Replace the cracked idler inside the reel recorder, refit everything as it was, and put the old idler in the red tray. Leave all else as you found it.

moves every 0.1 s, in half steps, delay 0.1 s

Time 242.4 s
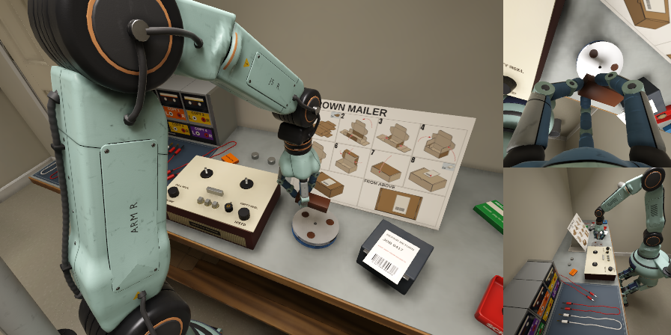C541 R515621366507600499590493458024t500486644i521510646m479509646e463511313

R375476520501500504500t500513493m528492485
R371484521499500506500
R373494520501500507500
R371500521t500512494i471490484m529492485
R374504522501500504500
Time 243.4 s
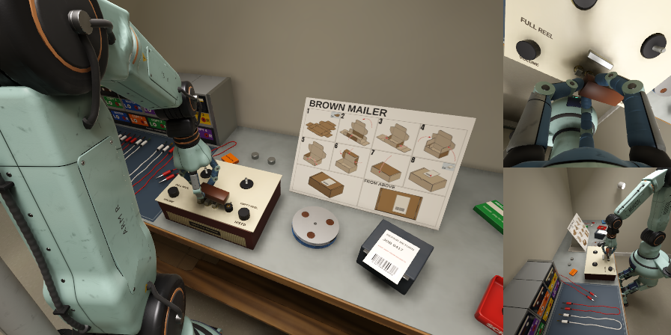C541 R455622374501600500591499458024t500486644i521510646m480510646e454508305

R488520502
hold
R500500500501500502500t500510495i470491483m529493484
hold
R500500500500500500500
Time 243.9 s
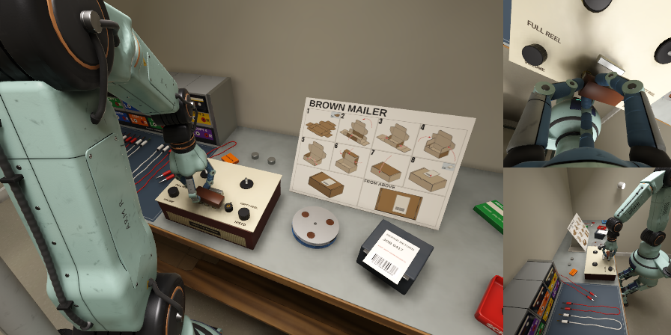C541 R453624375500600500591500458024t500486644i521510646m480510646e454509307

R494504502498502491500
R488506504495504484500t500509495i469492482
R488508504495502484500
R493508503496502488500t500508496
R496510501m530494484
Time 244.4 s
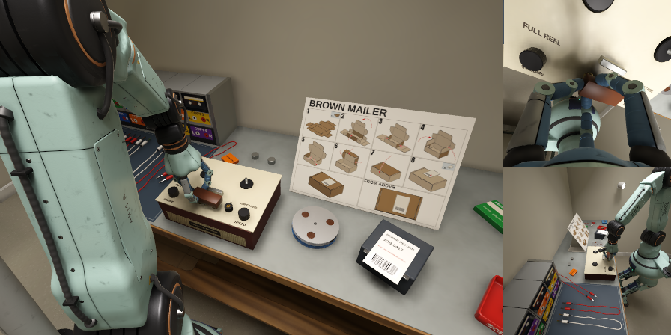C541 R451626375511599497589489456024t500486644i521511646m479510646e454510311

R499512498
R500510500
R500508500
Rt501507496
R500506500i469492483
Rt501507497
hold
R500504500t501506497
R500494500i468493482m530494484
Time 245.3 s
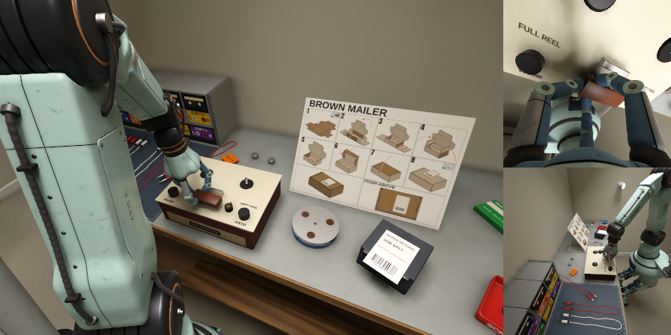C541 R451628375511599496589488456024t500486644i521511646m480510646e453510312

R500480500
R500452500m531495484
R500434500t501506497
R500444500t501505498
R501468502t501505498
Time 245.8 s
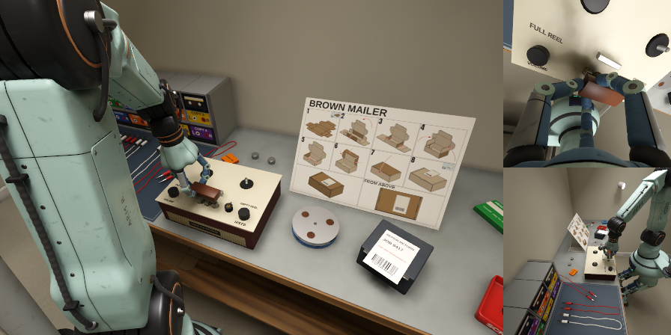C541 R451617375511599497589489456024t500486644i521511646m480511646e454508305

R500486503t501505498
R498494501t501505498
R500498500t501505498
Rt501505498i467493482
Rt501505497
